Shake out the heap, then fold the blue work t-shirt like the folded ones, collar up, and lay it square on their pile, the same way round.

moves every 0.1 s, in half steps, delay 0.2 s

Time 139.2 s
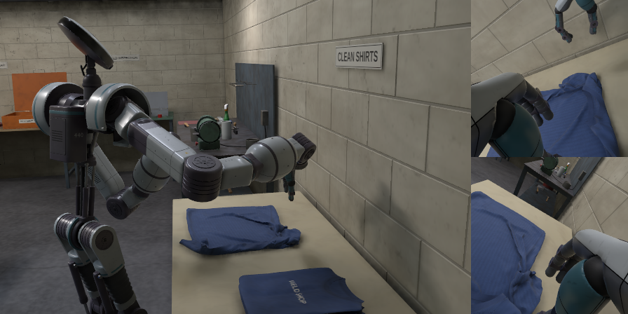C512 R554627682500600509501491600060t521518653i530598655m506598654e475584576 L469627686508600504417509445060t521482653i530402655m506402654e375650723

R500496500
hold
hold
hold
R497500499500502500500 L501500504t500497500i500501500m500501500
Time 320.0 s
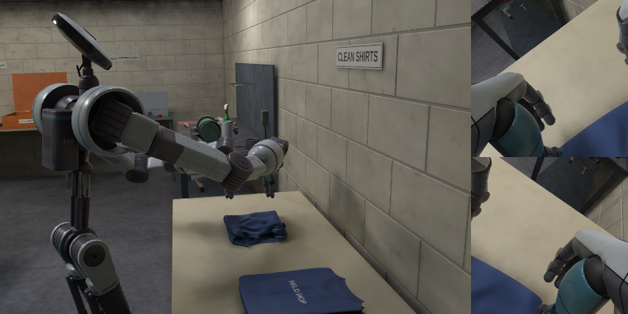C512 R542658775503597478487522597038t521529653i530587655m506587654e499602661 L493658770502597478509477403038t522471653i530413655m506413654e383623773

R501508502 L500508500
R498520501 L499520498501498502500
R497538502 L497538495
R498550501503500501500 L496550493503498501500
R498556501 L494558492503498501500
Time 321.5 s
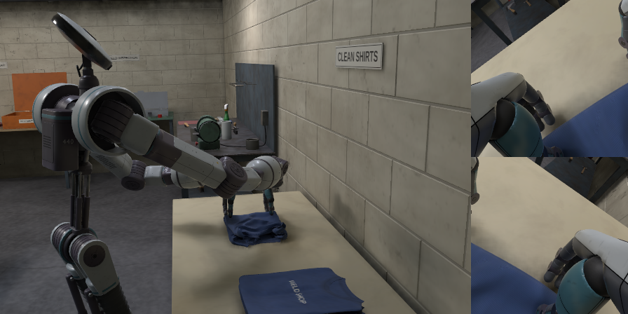C512 R541680776502598481487519597038t521529653i530587655m506587654e494609663 L491680768502598481513481403038t522471653i530413655m506413654e379630767

hold
hold
R499504498 L499504498
R499508498 L499508498
R501510497 L501512497
R502510499 L502510499
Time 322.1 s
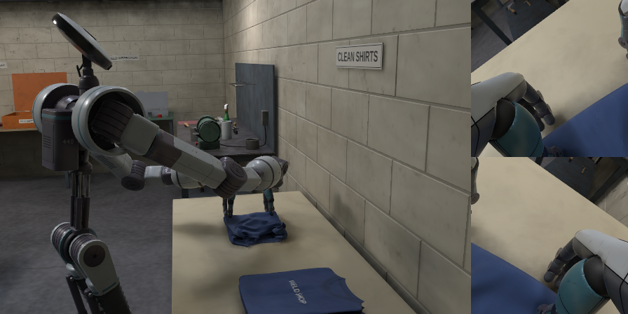C512 R541681776502598481487519597038t521529653i530587655m506587654e493610663 L491681768502598481513480403037t522471653i530413655m506413654e379630767

R502508499 L501508497
R499508498 L499508498
R499506498 L499508498
L500506500
R501506497 L502506499
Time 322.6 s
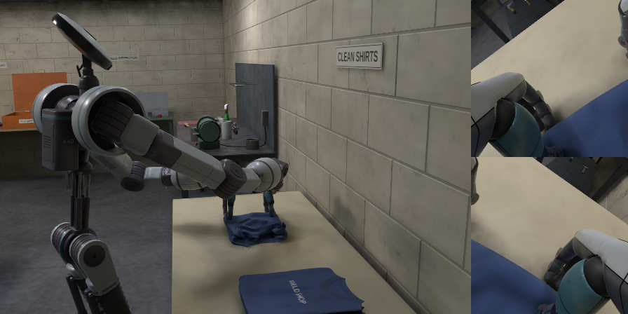C512 R541683775502598481487519597038t521529653i530587655m506587654e493610663 L491683767502598481513480403037t522471653i530413655m506413654e379631766

Ri500501500 L502506499
Rt500500501 L502506499
R502508499i501501500 L500508500
L500508500500500500500
Lt499501500
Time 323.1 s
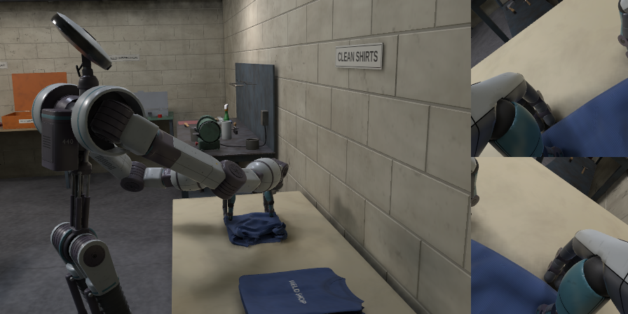C512 R541683775502598481487519597038t521529653i529587655m506587654e493610663 L491684767502598481513481403037t522471653i530414654m506413654e379631765

Li500498501
L502506499
Rt501500499 Lt500501501
hold
Ri500502500
Li500497501
R499506498500498500500 L502506499501500502500
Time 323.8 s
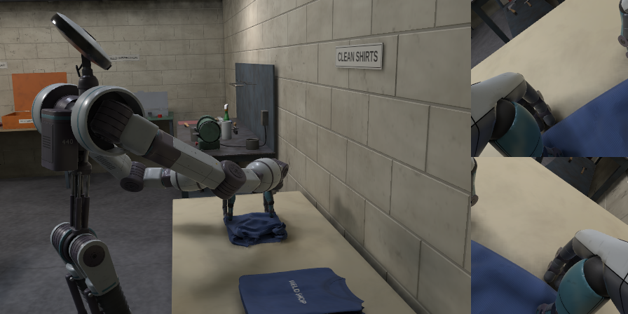C512 R541683775502598482488518598038t522529653i530587654m506587654e493610663 L491684767503598482513481403038t521472654i530414655m506413654e379631765

R501506497503498501500i500502501 L502506499504500502500
R501506497506500501500 L501506497508500502500t500500499
R502506499507500500500 L501504497509502503500i501496500
R502506499507500500500 L502504499508502502500
Rt500499501 L501504502
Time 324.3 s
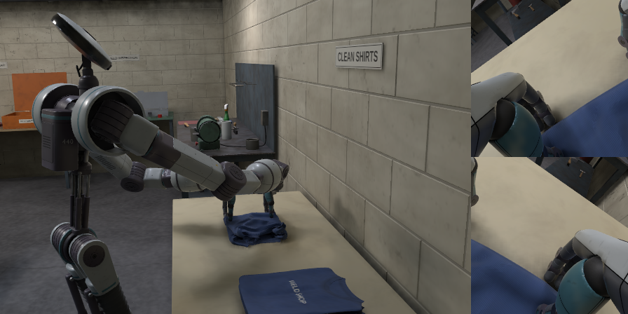C512 R541683775502599486487514598038t522529653i530587654m506587654e493612661 L491684767502599487513487402038t521471653i530414655m506413654e380631765

R500504500500500500500
L500506500t501499500
R500506500t499500500
R502508499 Li499500500
L500508500i499501500
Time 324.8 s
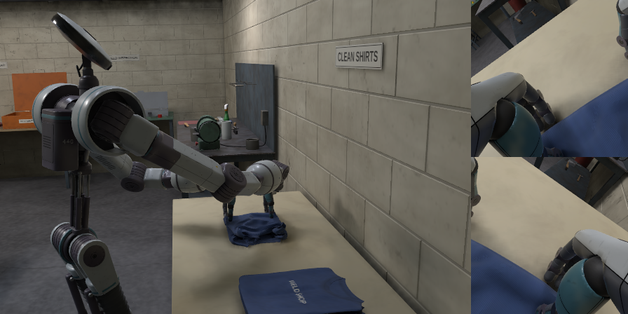C512 R541683775502599487487513598039t521528654i530587655m506587654e493613660 L491684767502599489513489401040t521472653i530411655m506413654e380631765

hold
Rt500501500 Lt501499501
Li500501501
Li500502501
Rt500503499i500499500m500498500 Lt500497500i500502500m500502500
Rt500506500i500495500m500495500 Lt500494499i500505499m500505500
R502508499 Lt500493499i500508499m500505500
Ri500495500m500495500 L502506499i500506500m500505500
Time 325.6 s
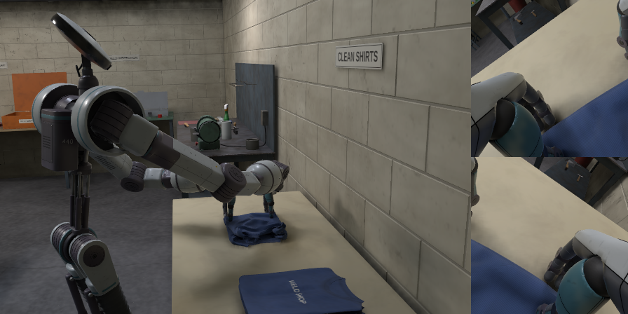C512 R541683775502599487487513598036t521530653i530587655m506585655e493613660 L491684767502599489513489401037t521471654i530413655m506415655e380631765

Rt500503499m500499499 Lt500499500i500499500m500501500
Rt501513497i500492498m500496499 Lt501486497i500506498m500504499
Rt502522494i500486496m500493498 L499506503t503474493i500514496m500508497
Rt502524493i500486496m500492498 Lt503469490i499519494m500510496
R500506500t502517495 Lt503478493i499512497
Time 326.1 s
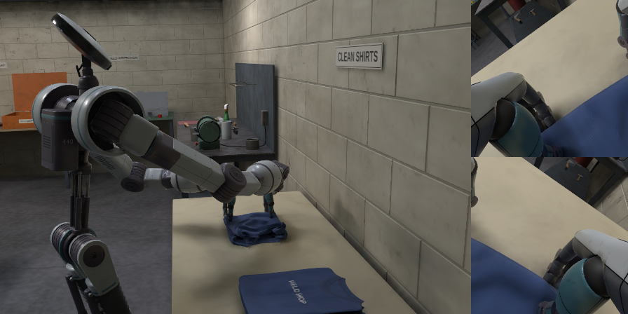C512 R541683775502599487487513598023t522537653i530579654m506580654e493613660 L491684767502599488513488402024t521464653i530420654m506420654e380631765

R500508500t501506499i500496500m500498500 L500508500t501490497i500507498m500504499
Rt500501500i500499500m500500501 Lt500497500i500503500m500501501
Rt500499501i500500501 Lt499500501i500502500
Rt500498501 Lt499502501i500501500m500500501
R502510499t500497501i500500501 Lt499503501i500501500
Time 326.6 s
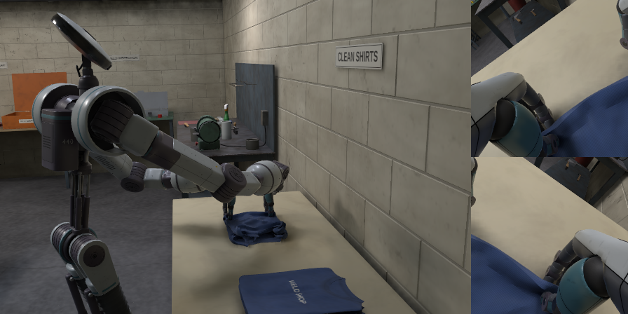C512 R541683775502599487487513598007t522547651i530574653m506575653e493613660 L491684767502599489513489402007t523452650i529426653m506426653e380631765

Rt500496501 Lt499504501i501500500m500500501
Rm500500501 Lt499504502
Rt500498501 Lt499502501i500501500m500501500
Rt500506499i499494498m500497499 L502508499t500493498i500507498m500504499
R501508497t501515495i499489496m500494497 Lt501483494i499513496m501507497
Rt502518494i499487495m500493497 Lt501482493i500514495m501507497
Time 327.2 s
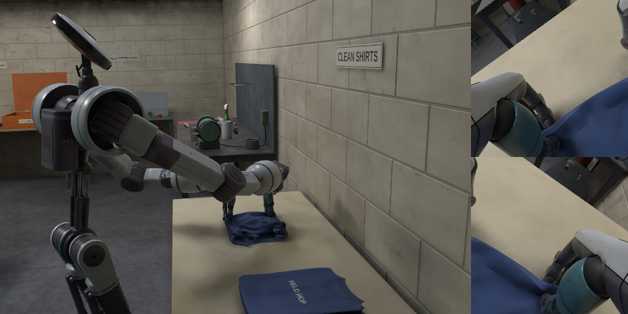C512 R541684775502599487487513598010t522545651i530575654m506575654e492613660 L491684767502599489513488402009t523454652i530425654m506425654e380631765

Rt502520493i500486495m501493498 Lt502479492i499514495m501507497
Rt503525490i500483493m501492497 L501506502t502475490i500517494m500509497
Rt503526489i500482493m501492497 Lt502475489i499518493
Ri500481492m500491496 Lt502474489i500519493m500509497
Rt503526488 L501508502t502473488m501510496
Ri499480492 Li500519492
Rt503527488 Lt502472488i499520492m501510496
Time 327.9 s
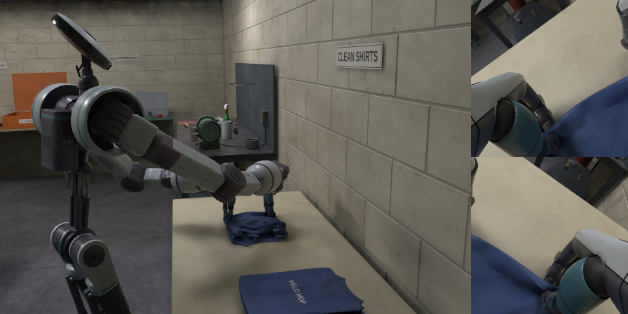C512 R541683775502599487487513598003t522549651i531572653m506571653e493613660 L491684767502599489513488402003t523452651i530428654m506429653e380631765

Rm501491496
hold
Rm501490496 Lt502471488m500510496
hold
Li500521491m500511495
Ri500479492 Lt502471487
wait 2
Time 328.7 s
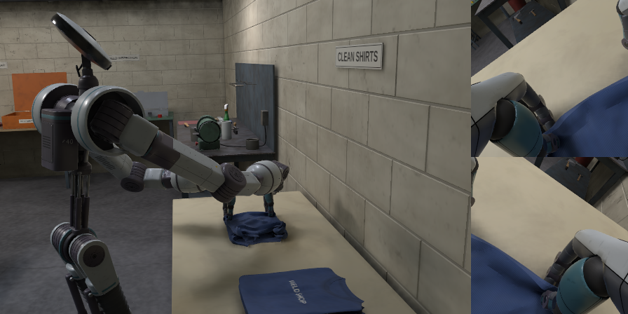C512 R541683775502599487487513598002t522549651i529573654m506570653e493613660 L491684767502599489513488402003t524452652i531428654m506430654e380631765

Rt504528488
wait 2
R502506499m500490496 L500506500
R502502499 L500502500
R503498498 L502498499
R503492498i501478491 L502492499
R502484496t504529487 L502484496
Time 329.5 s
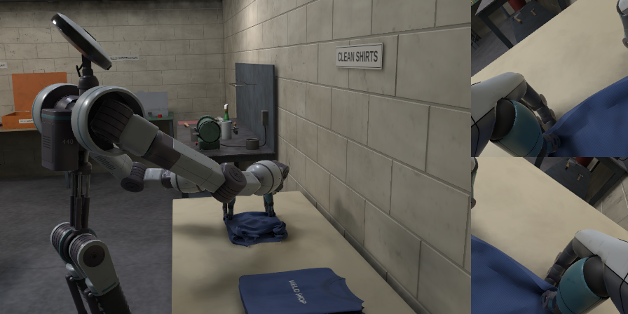C512 R541683775502599487487513598002t522549651i528572654m506570654e493613660 L491684767502599489513488402003t524452652i532428654m505430654e380631765

R501478494 L499478496
R501474494 L501472494498498501500
R500470493501500502500 L500470493
R502464492 L502464492
R504460488 L501460490
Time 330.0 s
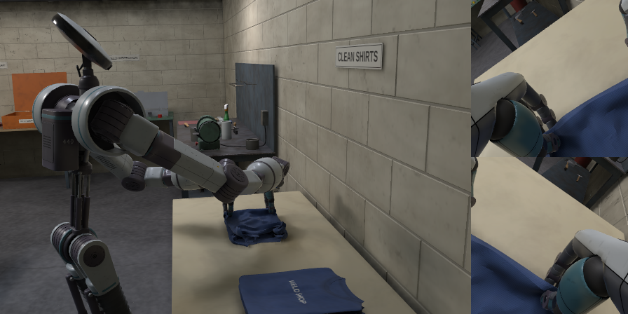C512 R541677774502599487487513598002t522548651i528572654m506570654e495612657 L491677766502599488514488402003t524452652i532428654m505430654e381630765

R503454486503500501500 L501452487501500502500e513484508
R502450484 L502448484504500502500e517476515
R502448482506500501500 L504444481506502501500e525446541
R501448480 L504446478504502502500e531410568
R504446478506500501500 L504442481504500502500e537388577
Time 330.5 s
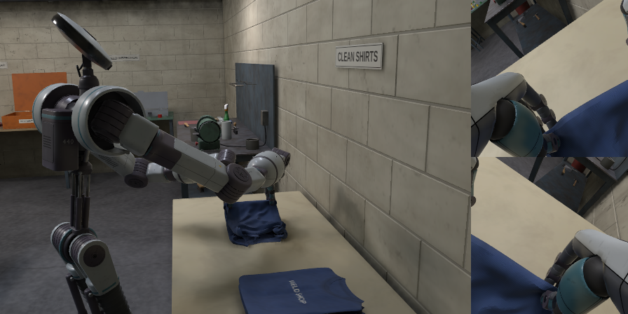C512 R542664771502600490487510599002t522549651i528572654m506570654e498610650 L492665762501600491513491401003t524452652i532428654m505430654e385624769

R504444478506500501500 L502442482504498502500e539386565
R502450474504500502500 L502444477502500503500e541394550
R502446474504500502500 L503442479502500503500e538398539
R503442476504500502500 L504440478504500502500e539400529
R502442477504500502500 L504440478e536404522
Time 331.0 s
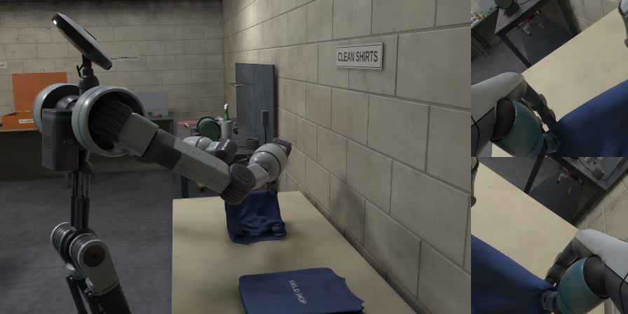C512 R543650765502600495487505599002t522549651i528572654m506570654e502608641 L492651757501600496513495401003t524452652i532428654m505430654e394598784

R501444480504500502500 L504440478504500502500e534410516
R504442481506500501500 L504440481e532412512
R502442482507500503500m501490495 L503440483504500502500e531412506
R502444482507500503500 L503440486504500502500e528414503
R503442486507500503500 L503438483507500503500e528414498
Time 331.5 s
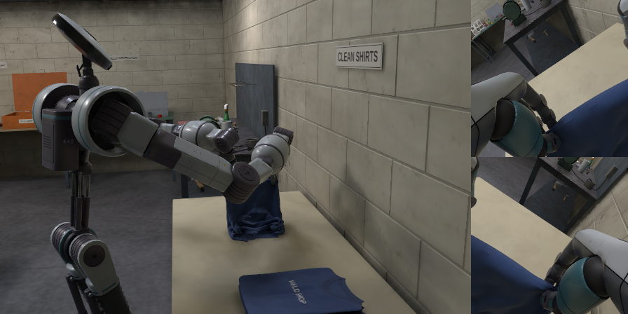C512 R543635760501600499487501599002t522549651i528572654m506570654e505605635 L493636752500600500514500401003t524452652i532428654m505430654e403575788

R503442486508500502500 L502440484507500503500e528414496
R503442486508500502500 L503440486508500502500e526414492
R503440486508500502500 L504440488508500502500i497521491e524414489
R501440487508500502500 L503438486508500502500e523416484
R501442487508500502500 L501440487507500503500e521418484
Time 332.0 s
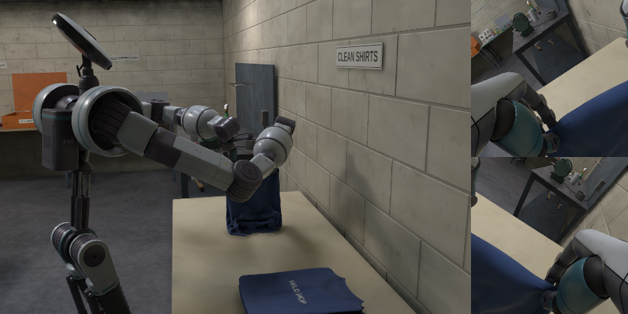C512 R544618756499600507487493599002t522549651i528572654m506570654e507602630 L494619749499600508514508401003t524452652i531428654m505430654e409553787

R501442487508500502500 L501440487507500503500e519422482
R502440489508500502500 L502440489508500502500t502471487i498522491m501511495e516422480
R502444492508500502500 L503442491508500502500e513426479
R502446492508500502500 L502446492507500503500e512430478
R500454493506500501500 L502452492507500503500m501511495e509432477
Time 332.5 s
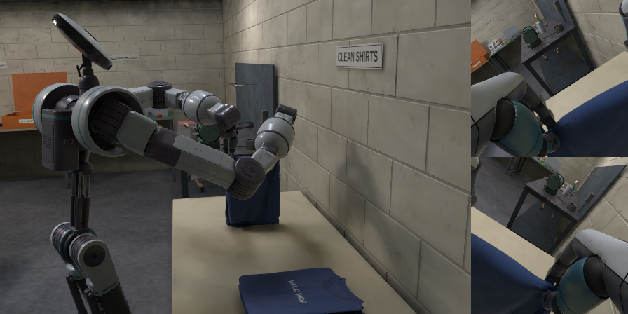C512 R544605754498599514487486598002t522549651i528572654m506570654e509598627 L494605747498599514514514402003t523452652i529428654m506430654e413533783

R501458494506500501500 L501456494506500501500t502470487e506430477
R502462496506500501500 L501462494506500501500e504436478
R501470494 L499470496504500502500e504450481
R501478497503500501500 L501476497503500501500i500523491m501512495e503460483
R500480500503500501500 L502476499503500501500e499462484
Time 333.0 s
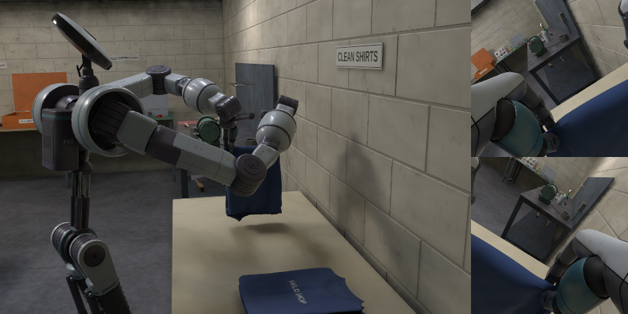C512 R544594752497598519487481597002t522549651i528572654m506570654e511596626 L494596745497598519513519403002t523451652i529427654m506430654e415517777

R500486500503500501500 L499484498503500501500i501524490e500468486
R499490498 L499488498t503469486m500512494e500470486
R499496498 Le502482492
R500498500
hold
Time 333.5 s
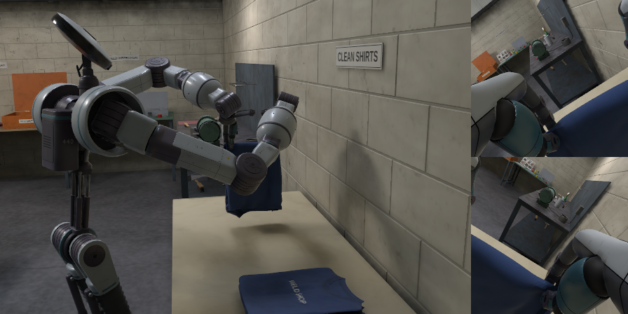C512 R544591752497598520487479597002t522549651i528572654m506570654e511595626 L494591745497598521513521403002t524452652i531428655m505431655e415509774

hold
hold
hold
hold
R499500498
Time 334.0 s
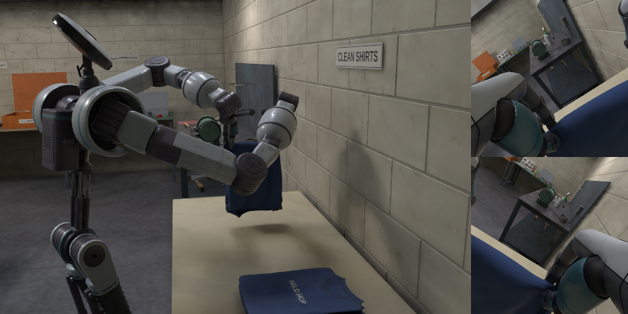C512 R545591752497598520487480597002t522549651i528572654m506570654e511595626 L494592745497598521513521403002t524452652i531428655m505431655e415509774

hold
hold
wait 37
R500498500501502502500 L502498503e499488496
R501498502503504501500 L502496506502502499500e496478493
R503496501503506501500 L501494509502506499500e493470493
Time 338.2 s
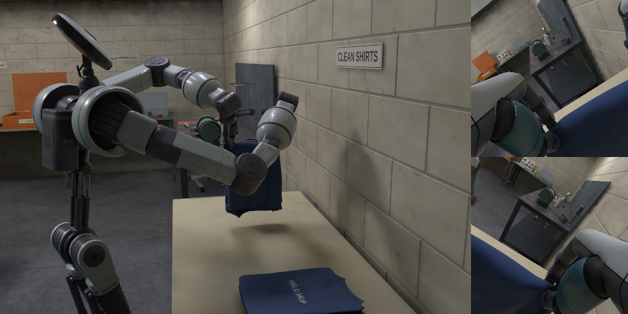C512 R544591752497598521487479597002t522549651i528572654m506570654e511595626 L494592746497598521513521403002t524452652i531428655m505431655e415509774

R503494501502506499500 L501494512503508501500e489470495
R503496501502508499500 L501494519503508501500e488476501
R505494504504512499500 L501490523503510501500
R505492504506514501500 L503490529504514499500
R505490504504516499500 L505488533503516498500
